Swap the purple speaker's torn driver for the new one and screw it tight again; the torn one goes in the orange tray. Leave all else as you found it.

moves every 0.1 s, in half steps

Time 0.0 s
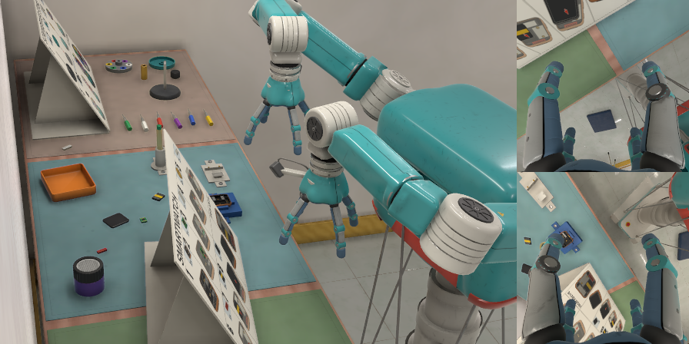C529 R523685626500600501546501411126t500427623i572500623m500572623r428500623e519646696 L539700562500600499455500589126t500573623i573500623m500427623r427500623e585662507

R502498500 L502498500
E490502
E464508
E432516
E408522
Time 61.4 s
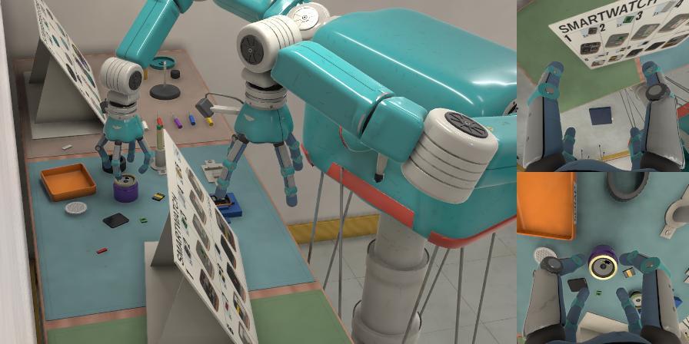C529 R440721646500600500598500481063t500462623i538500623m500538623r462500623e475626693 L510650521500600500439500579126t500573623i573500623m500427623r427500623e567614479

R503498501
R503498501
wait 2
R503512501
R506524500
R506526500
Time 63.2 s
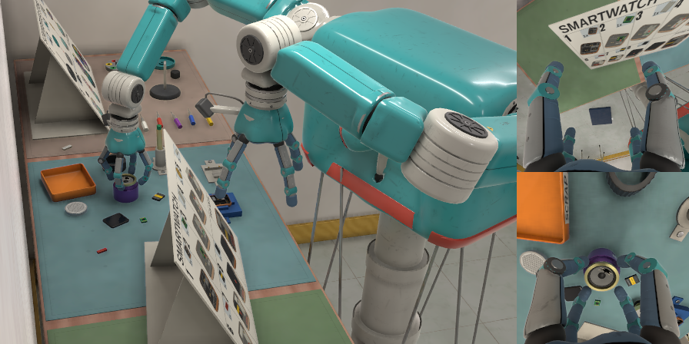C529 R440728646500600500598500481052t500467623i533500622m500532622r468500622e473629691 L510650521500600500439500579126t500573623i573500623m500427623r427500623e567614479

Rt500504500
Rt500504501i497500501m500497501r503500501
Rt500501500i500500501m500499500r501500500
Rt500505499i493500498m500493498r507500498
R501486502t500509496i487500495m500487495r513500495
R501474502t500511496i484500494m500484494r517500494
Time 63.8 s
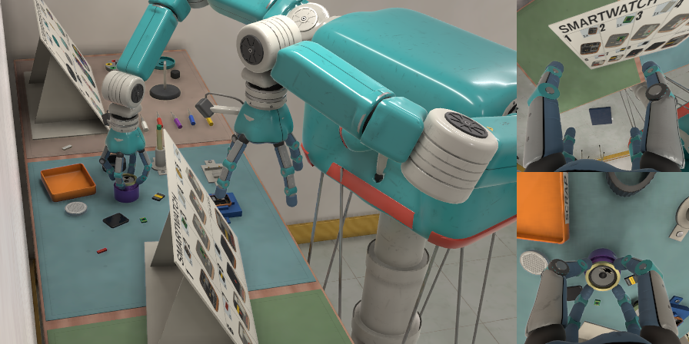C529 R440727646500600500598500481043t500472623i528500623m500528623r472500623e474629692 L510650521500600500439500579126t500573623i573500623m500427623r427500623e567614479

R500464500r515500494
R503460501r515500495
R503472501
hold
R500498500
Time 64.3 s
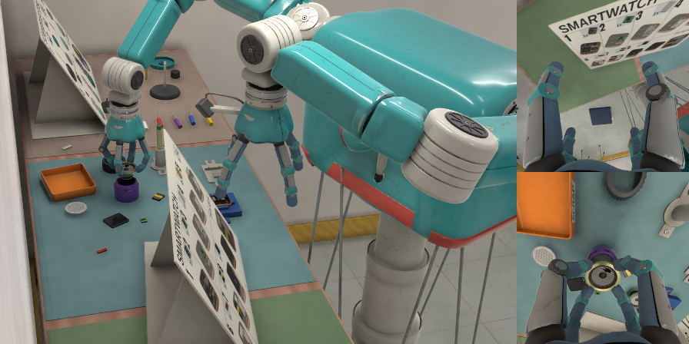C529 R440720646500600500598500481042t500472622i528500622m500527622r473500622e476626693 L510650521500600499439500579126t500573623i573500623m500427623r427500623e567614479

hold
hold
hold
R475498508500502500500
R447498517500504500500
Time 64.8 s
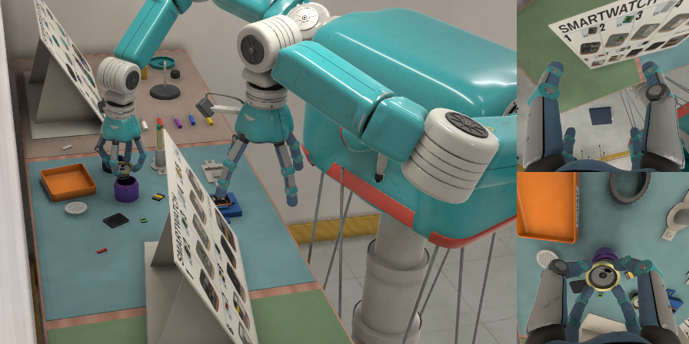C529 R438721646500600500598500481042t500472622i528500622m500527622r473500622e475626693 L510650521500600499439500579126t500573623i573500623m500427623r427500623e567614479

R423498523500506500500
R409502526500508500500
R402504529500508500500
R404506528500508500500
R421508523501508502500
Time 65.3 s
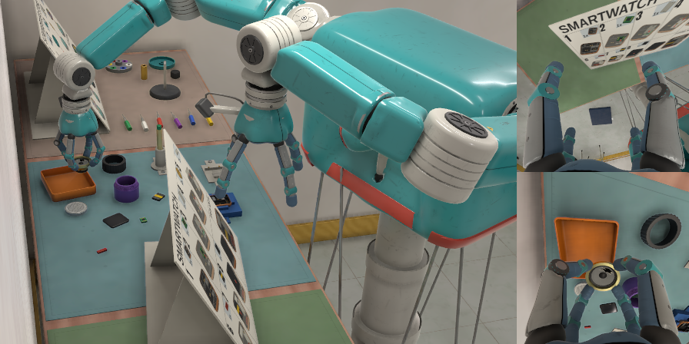C529 R412722654501600499596499474042t500472622i528500622m500527622r473500622e469634685 L510650521500600499439500579126t500573623i573500623m500427623r427500623e567614479

R442508517501506502500
R470502512
hold
hold
hold
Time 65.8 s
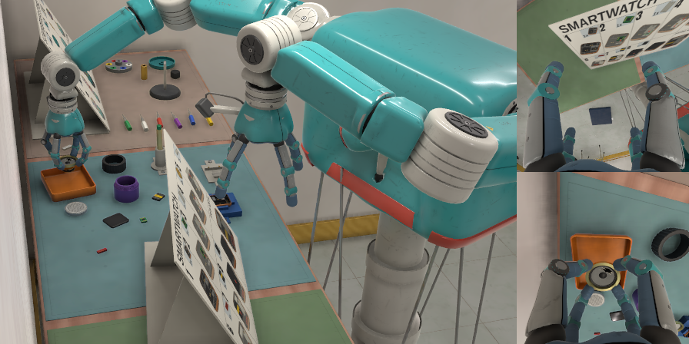C529 R406723655500600499596499472042t500472622i528500622m500527622r473500622e466638681 L510650521500600499439500579126t500573623i573500623m500427623r427500623e567614479

R500516496
R498532490e490516480
R499536492
R499528496
R502522499
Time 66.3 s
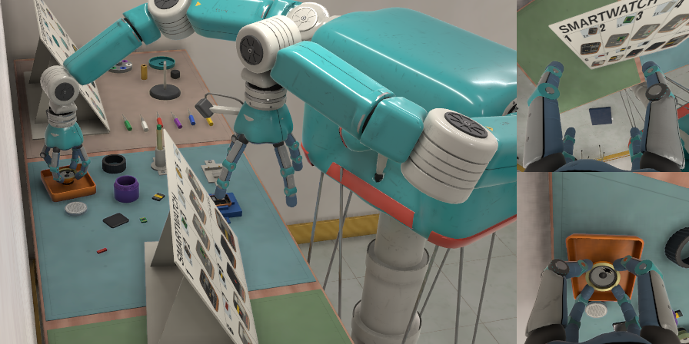C529 R405730654500600500596500472042t500472622i528500622m500527622r473500622e464642677 L510650521500600500439500579126t500573623i573500623m500427623r427500623e567614479

R503514501
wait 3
Rt500508497i490500497m500489496r511500496
Rt500503499i496500499m500496499r504500499
Rt500499500i501500500m500501500r499500500
R503498501t500498500i502500500m500502500r498500500
R503488501500502500500t500497500i503500500m500503500r497500500
R502476499500504500500t500496500i504500500m500504500r496500500
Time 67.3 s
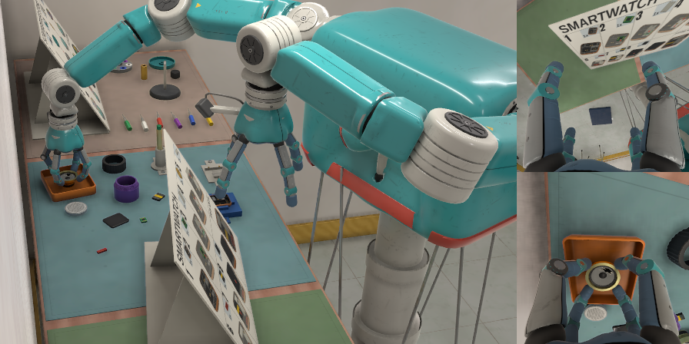C529 R406732654500600500596500471047t500470623i530500622m500530622r470500623e464643677 L510650521500600500439500579126t500573623i573500623m500427623r427500623e567614479

R502464499500506500500t500494500i506500500m500506500r493500500
R510456498500506500500
R537456491500506500500i504500501m500504501
R567460484500506500500
R588474477500506500500t500499501
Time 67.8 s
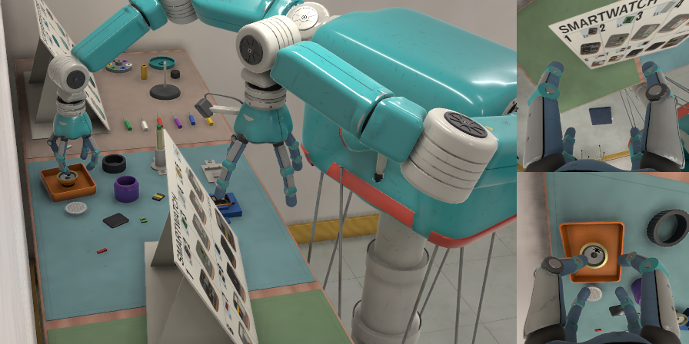C529 R413722652500600500594500466059t500464623i536500623m500536623r464500623e468634684 L510650521500600500439500579126t500573623i573500623m500427623r427500623e567614479

R598490476500506500500m500501500
R600500475499506498500
R600500475499506498500
R602500474499506498500
R602498474499506498500
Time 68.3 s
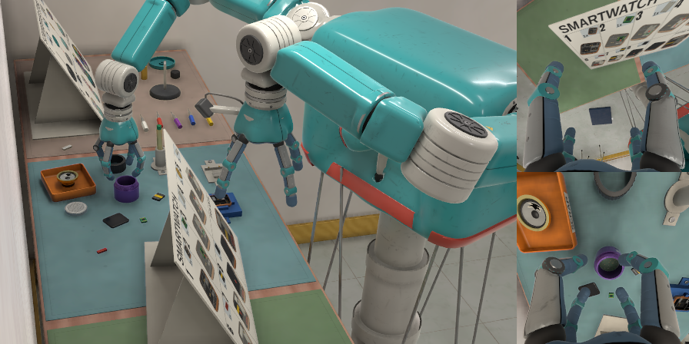C529 R440722645500600500592500461060t500463623i537500623m500537623r463500623e475627693 L510650521500600500439500579126t500573623i573500623m500427623r427500623e567614479

R599498473498506501500
R599500473498508501500
R602500474499508498500
R598498476499506498500
R579498481499506498500e495504493
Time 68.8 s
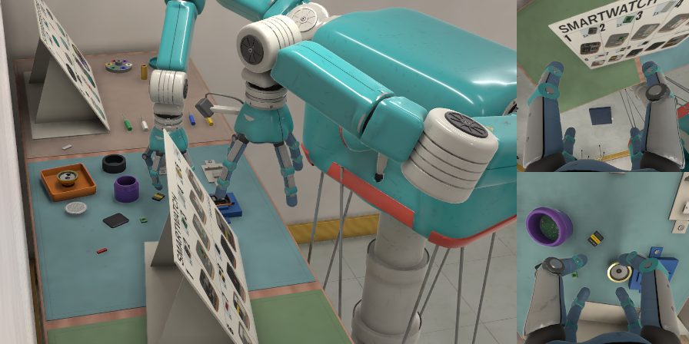C529 R467722638500600500589500455060t500463623i537500623m500537623r463500623e477626695 L510650521500600499439500579126t500573623i573500623m500427623r427500623e567614479

R557500486e493504492
R531498492500502500500
hold
R503498501
hold
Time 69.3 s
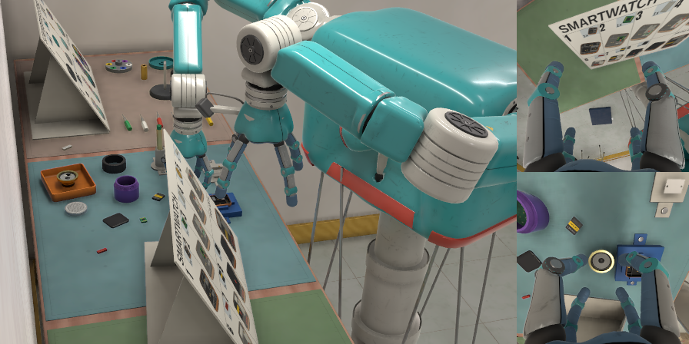C529 R475722636500600500588500453060t500463623i537500623m500537623r463500623e476626694 L510650521500600499439500579126t500573623i573500623m500427623r427500623e567614479

R500502500
R498520501
R499540503
R499542503
R500534500
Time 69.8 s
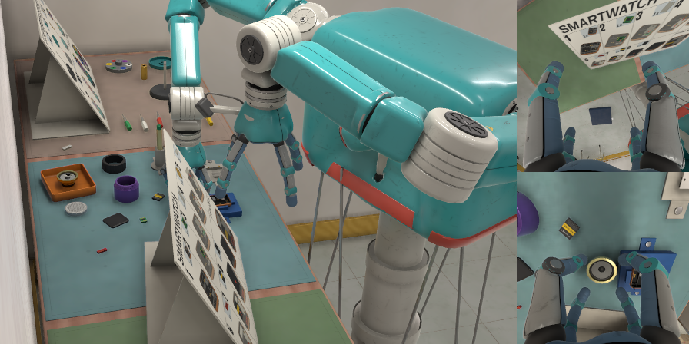C529 R474730636500600500588500453060t500463623i537500623m500537623r463500623e474631692 L510650521500600499439500579126t500573623i573500623m500427623r427500623e567614479

R502524499
R503516501
R501508502
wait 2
Rt500505500i496500500m500496500r503500501
R500500500t500506500i495500500m500495500r509500501
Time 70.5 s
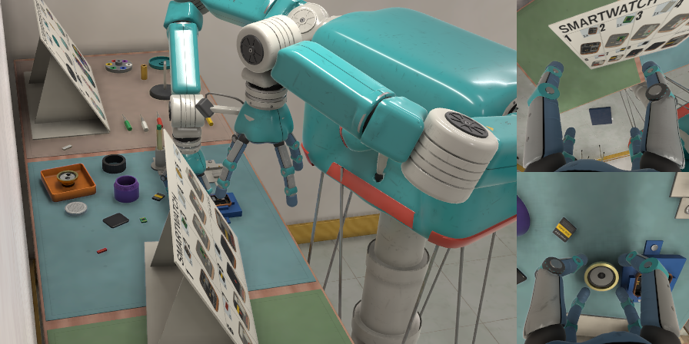C529 R474734636500600500588500453059t500464624i536500623m500536623r464500623e472634691 L510650521500600500439500579126t500573623i573500623m500427623r427500623e567614479

Ri495500500m500495500r504500501
Rt500506500i495500500m500495500r505500500
Ri495500500m500495500r504500500
Rt500502500i499500500m500499500r503500500
Rt500506498i492500498m500492498r510500497
